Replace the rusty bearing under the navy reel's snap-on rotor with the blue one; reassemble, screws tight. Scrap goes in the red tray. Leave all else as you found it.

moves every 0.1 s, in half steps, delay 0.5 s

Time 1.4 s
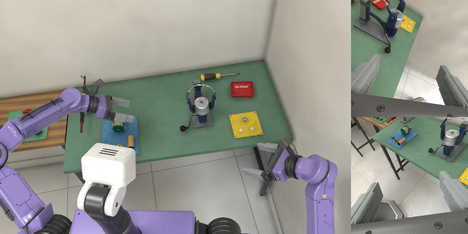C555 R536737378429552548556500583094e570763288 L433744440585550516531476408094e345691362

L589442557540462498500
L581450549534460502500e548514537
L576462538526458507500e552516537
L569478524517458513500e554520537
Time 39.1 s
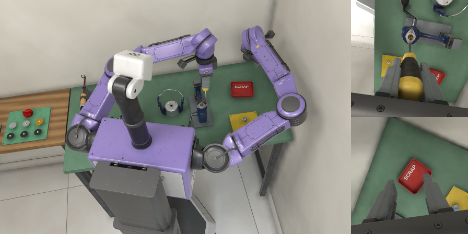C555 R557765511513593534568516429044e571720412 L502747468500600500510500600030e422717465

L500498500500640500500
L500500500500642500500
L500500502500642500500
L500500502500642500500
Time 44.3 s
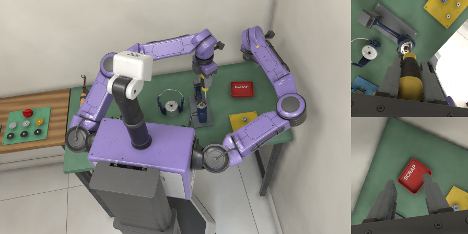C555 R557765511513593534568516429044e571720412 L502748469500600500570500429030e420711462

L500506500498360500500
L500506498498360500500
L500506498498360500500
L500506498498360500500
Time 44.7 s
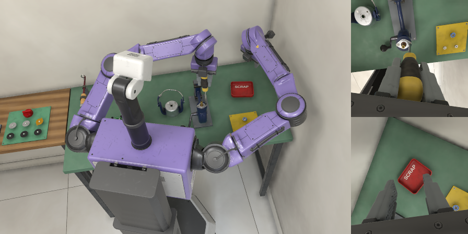C555 R557764511513593534568516429044e571720412 L502748469500600501600500500030e421713464

L502506498498360500500
L502506498498360500500
L502506500498360500500
L502506500500366500500
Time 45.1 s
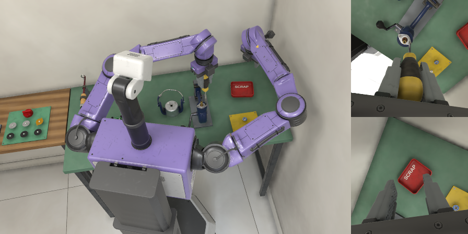C555 R556764511513593534568516429044e571720412 L502748469500600500570500571030e421715465

L502506500498404500500
L500506500500446500500
hold
hold
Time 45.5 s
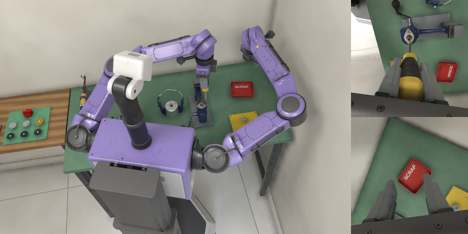C555 R557764511513593534568516429044e571720412 L502748468500600500499500600030e422718465

hold
L500498502498514500500
L500490502498534500500
L500490502498572500500
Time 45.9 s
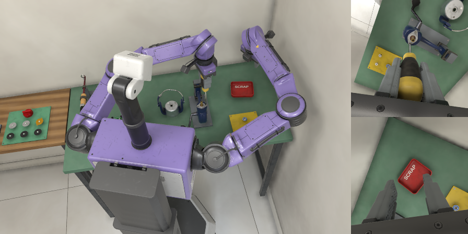C555 R556764511513593534568516429044e571720412 L502748468500600500458500591030e423720466

L498490500500606500500
L498496500502630500500
L498498500502638500500
L498498502500640500500
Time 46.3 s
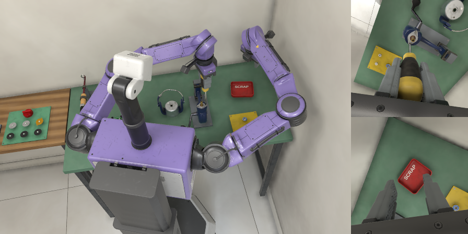C555 R557765511513593534568516429044e571720412 L502748468500600500464500593030e423719466

L498500502500640500500
L500498502500640498500
L500500500500640498500
L500498500500642500500
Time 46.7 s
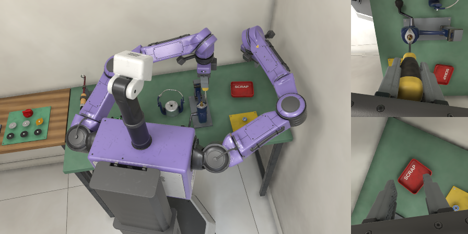C555 R557764511513593534568516429044e571720412 L502747469500600500529500596030e422716465

L500500500500642500500
L502498502500642500500
L502500500500640500500
L502498500500640498500
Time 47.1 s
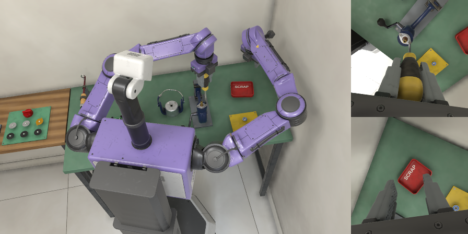C555 R557765511513593534568516429044e571720412 L502747469500600500589500545030e421713464

L500500500500640498500
L500498500500642498500
L500498500500642500500
L500500500500642500500
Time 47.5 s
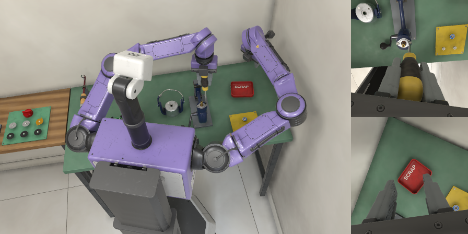C555 R557765511513593534568516429044e571720412 L502747469500600500594500466030e421711462

L502500498500642500500
L502500498500642498500
L500498498500640498500
L500498500500640500500
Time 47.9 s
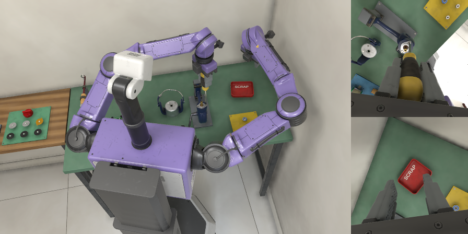C555 R557765511513593534568516429044e571720412 L502747469500600500539500408030e420709462

L498500498500636500500
L500508498500612500500
L500516498500574500500
L500514500500500500500
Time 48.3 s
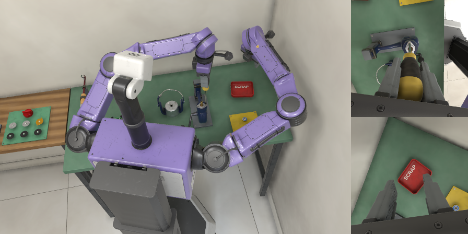C555 R557765511513593534568516429044e571720412 L503747469500600500460500408030e421708461

L498508500500432500500
L500506502500384500500
L500506502500366500500
L500506502498362502500
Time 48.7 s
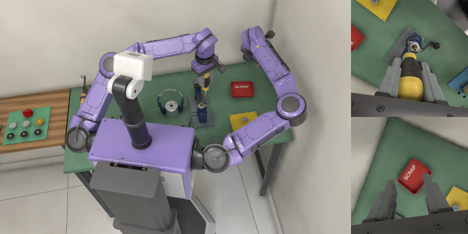C555 R557765511513593534568516429044e571720412 L503748469500600500411500454030e420708460

L500506502500360500500
L498506502500360500500
L498506500500360500500
L498506500498360500500e501518512
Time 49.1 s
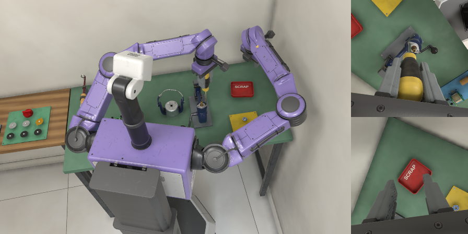C555 R556764511513593534568516429044e571720412 L503748469500600500443500418030e420708461

L498506500498360502500
L498506500498360502500
L498506500498360500500
L498506500498360500500
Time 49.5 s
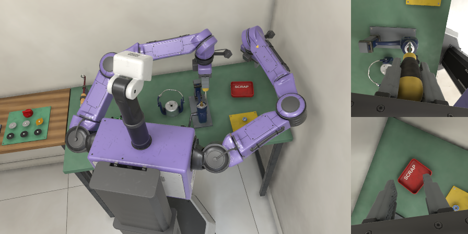C555 R556764511513593534568516429044e571720412 L502748469501600500518500402030e420709462

L498506500498360500500
L500506500498360500500
L500506498498360502500
L500506498498360502500
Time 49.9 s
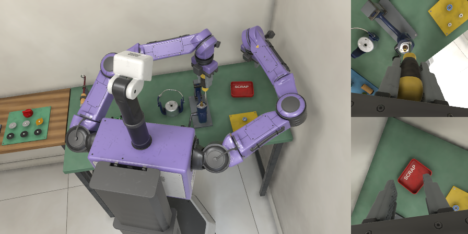C555 R557765511513593534568516429044e571720412 L502748469500600500583500444030e420711463

L500506498498360500500
L500506498498360500500
L500506498498360500500
L502506498498358500500
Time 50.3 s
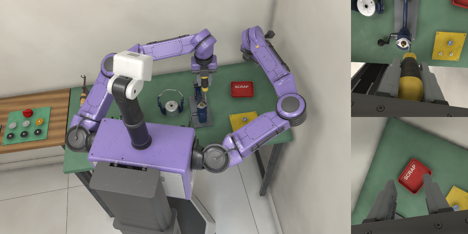C555 R556765511513593534568516429044e571720412 L502748469500600500598500519030e421713464

L502506498498360500500
L502506498498360500500
L502506500498368500500
L502506500498404500500
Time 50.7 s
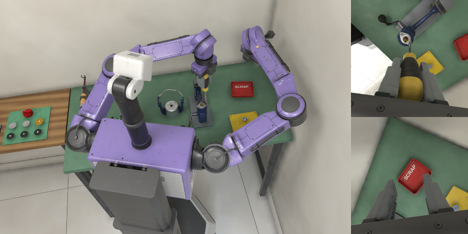C555 R556764511513593534568516429044e571720412 L502748469500600500555500583030e421715465

L502506500498446500500
L500506500
hold
hold
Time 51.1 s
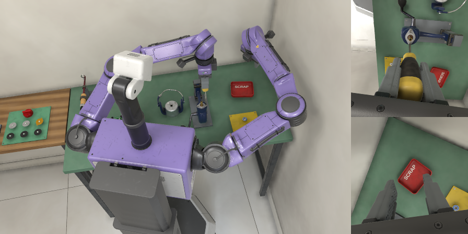C555 R557764511513593534568516429044e571720412 L502748468500600500480500598030e422718466

hold
L500498500500514500500
L500490500500534500500
L500490500500572500500
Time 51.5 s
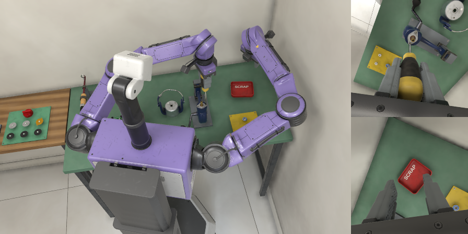C555 R556764511513593534568516429044e571720412 L502748468500600500458500591030e422719466

L498490502500604500500
L498496500500628500500
L498498502500638500500
L500500502500640500500
L500498502500642500500
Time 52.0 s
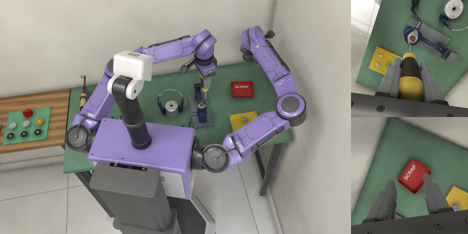C555 R557765511513593533568516429044e571720412 L502747468500600500468500595030e422718465

L500498502500642500500
L500498502500642498500
L500500502500640498500
L500500500500640498500
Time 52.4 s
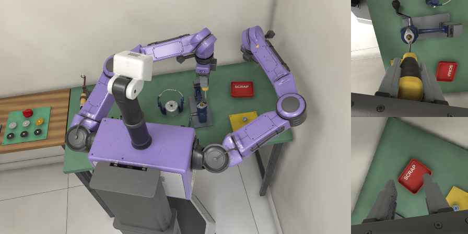C555 R557764511513593534568516429044e571720412 L502747469500600500538500592030e421715464

L500500500500640500500
L500498500502642500500
L500498500502642500500
L502500500500642498500
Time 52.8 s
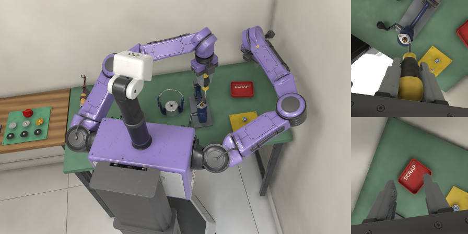C555 R557765511513593534568516429044e571720412 L502747469500600499594500535030e421712463

L502498500500640498500
L502500500500640500500
L500498500500640500500
L500500498500642500500
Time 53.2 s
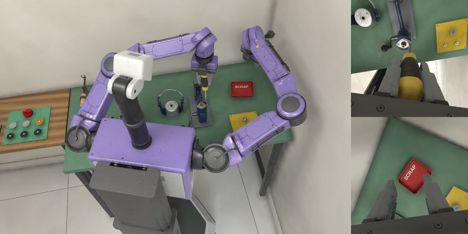C555 R557765511513593534568516429044e571720412 L502747469500600500590500456030e421710462

L500498498500642500500
L500500498500642500500
L500500498500642500500
L500500498500636500500
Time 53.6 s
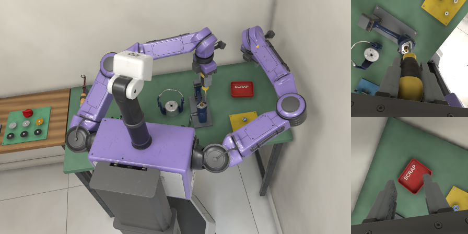C555 R557765511513593533568516429044e571720412 L503747469500600500530500405030e421709461

L500508498500612500500
L500514500500572500500
L500514500500500500500
L500508502500432500500
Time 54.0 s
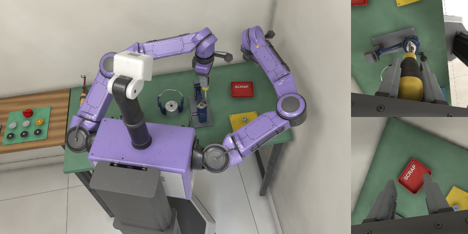C555 R557765511513593534568516429044e571720412 L503747469500600500451500413030e421708460

L500506502500386500500
L500506502500366500500
L498506502500362500500
L498506502500360500500
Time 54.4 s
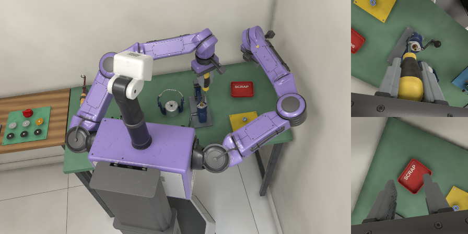C555 R557765511513593534568516429044e571720412 L503748469500600500410500456030e420708460

L498506502498360500500
L500506502498360502500e502516508
L500506500498360502500
L500506500498360502500
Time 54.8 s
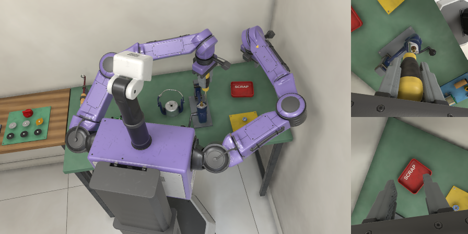C555 R557765511513593534568516429044e571720412 L503748469500600500451500413030e420708461

L498506498500360500500
L498506498500360500500
L498506498500360500500
L498506500498360500500
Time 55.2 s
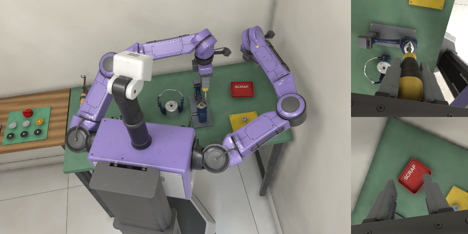C555 R556764511513593534568516429044e571720412 L502748469500600500527500404030e421710462

L500506500498360500500
L500506500498360500500
L500506498498360500500
L500506498498360500500
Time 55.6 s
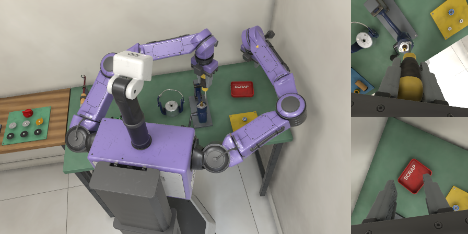C555 R556764511513593534568516429044e571720412 L502748469500600501588500452030e420711463

L500506498498360500500
L500506498498360500500
L502506500498360500500
L502506498498360502500
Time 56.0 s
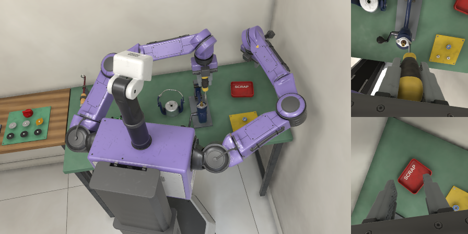C555 R556764511513593534568516429044e571720412 L502748469500600500596500529030e421713464

L502506500498360502500e510526507
L502506498498366500500
L502506500500402500500
hold
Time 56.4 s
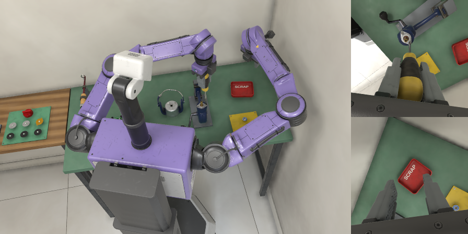C555 R556764511513593534568516429044e571720412 L502748469500600500546500589030e421716465

hold
hold
L500506500
hold
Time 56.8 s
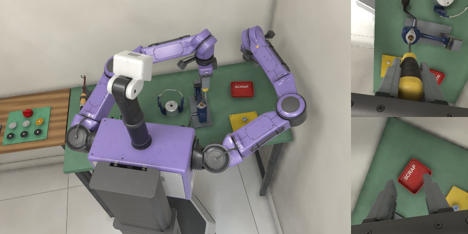C555 R557764511513593534568516429044e571720412 L502748468500600500471500596030e422719466

hold
L500480502498506500500
L498456502498516500500
L482440499498530500500
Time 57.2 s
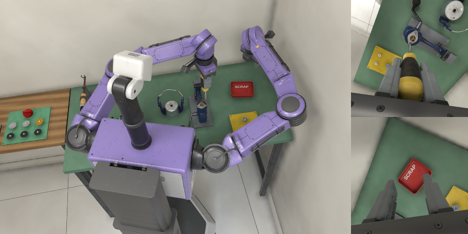C555 R556764511513593534568516429044e571720412 L502748468500600500458500591030e423719466

L464446494500540500500
L448476493500546500500
L446506495500546500500
L462530498500540500500
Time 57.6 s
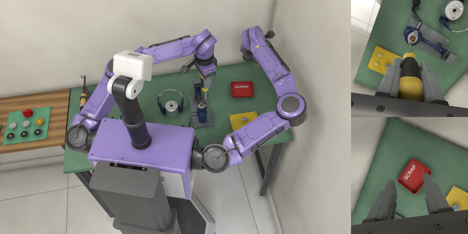C555 R557765511513593533568516429044e571720412 L502746469500600500461500592030e423717465

L480538499500540500500
L494528498500564500500
L498514498500596500500
L500504500500620500500
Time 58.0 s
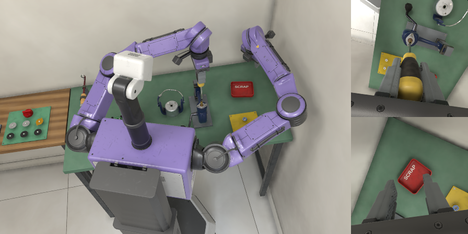C555 R556764511513593534568516429044e571720412 L495740468500600500485500599030e417713466

L498500502500632500500
L500500502500634500500
L500498502500636498500
L500498500500634498500
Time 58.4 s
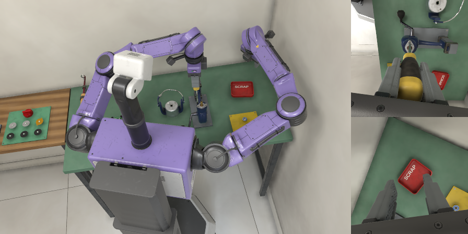C555 R557765511513593534568516429044e571720412 L493745467500600500519500598030e413716469

L500498502500634498500
L500498502502634500500
L500500502502636500500
L502500500500636500500
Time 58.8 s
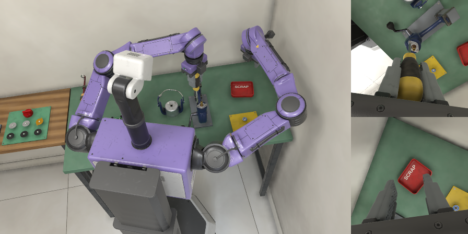C555 R557765511513593534568516429044e571720412 L493745468500600499582501558030e412713468

L502500500500636500500
L502498500500634498500
L500498500500634498500
L500498500500634498500
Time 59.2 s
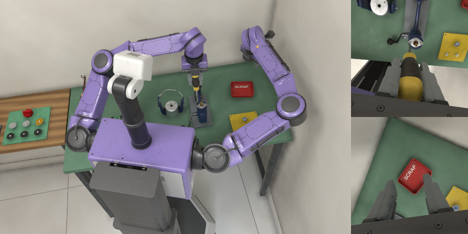C555 R557765511513593534568516429044e571720412 L493745468500600500599500484030e412710466

L500500498500636500500
L502500498500636500500
L502500498500636500500
L500498498500636500500
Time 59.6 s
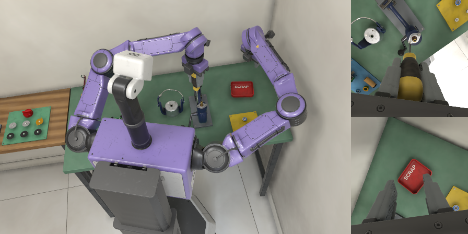C555 R557765511513593534568516429044e571720412 L493745468500600500559500419030e411708465

L500498498500636500500
L500498498500636500500
L500500498500634500500
L500500498500634500500
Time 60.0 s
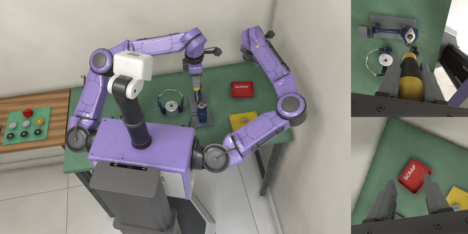C555 R557765511513593534568516429044e571720412 L494745468500600500484500401030e411706464

L498500498500634500500
L498498500500636500500
L498500500500628500500
L498510500500592500500
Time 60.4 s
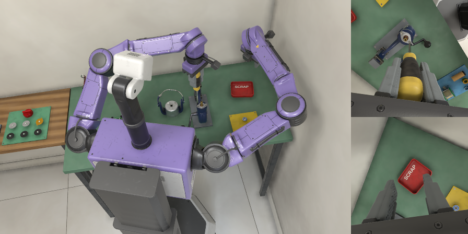C555 R557765511513593534568516429044e571720412 L494745468500600500419500441030e411705463

L498520500500550500500
L498524498
L500522500500496500500
L500514500500454500500
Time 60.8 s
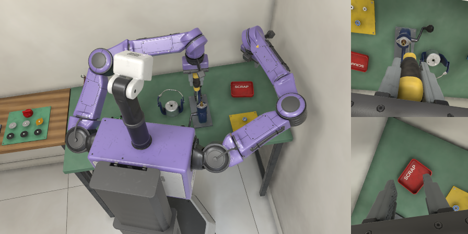C555 R557765511513593534568516429044e571720412 L494745467500600500401500514030e411704463

L500508500500408500500
L500508500500374500500
L502508502498360500500
L502506502498356500500
